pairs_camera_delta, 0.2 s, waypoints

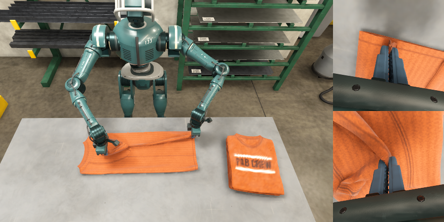R -344 235 1213, -2 63 78, 5 78 -63, 4. L 164 151 1327, -3 62 78, 4 78 -62, 3. Base. Camera 1974, 3 -62 -79

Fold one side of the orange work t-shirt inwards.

R: position x=+1 y=+4 z=+1 rotation rx=+0.1 ry=+0.0 rz=+0.0 grip=+1 | L: position x=+0 y=+1 z=+1 grip=-3
